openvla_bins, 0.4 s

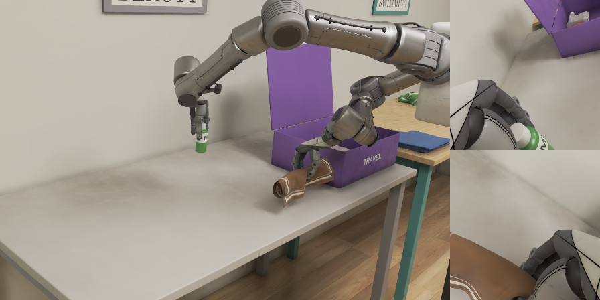R 256 84 1640, -10 96 26, -70 -25 66, 15, tips 17 39 132, 25 69 135, 6 72 135, -11 75 131. L -75 -52 1583, 0 95 31, -12 30 -95, 28, tips 15 -29 134, 25 -73 135, 7 -73 135, -11 -68 131. Base. Camera 667, 7 -95 -31

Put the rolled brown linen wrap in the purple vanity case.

126 110 127 127 129 126 1 128 128 128 128 128 128 128 128 128 128 127 128 128 128 128 128 128 128 32 129 128 128 128 128 128 128 128 128 128 128 128 128 128 128
